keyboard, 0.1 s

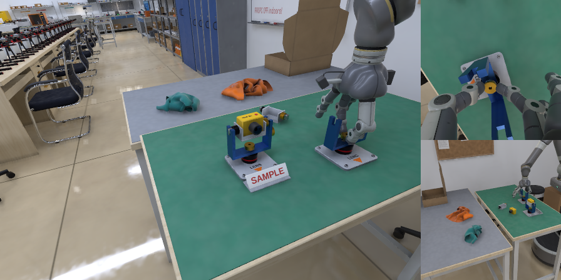R 329 316 512, 0 100 0, 2 0 100, 20, tips 0 -24 175, 30 107 169, 0 19 177, -30 107 169. Camera 384, -4 52 85, 100 8 0

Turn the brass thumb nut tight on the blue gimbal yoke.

> e9 x15 thumb 0 -5 2 middle 0 6 3
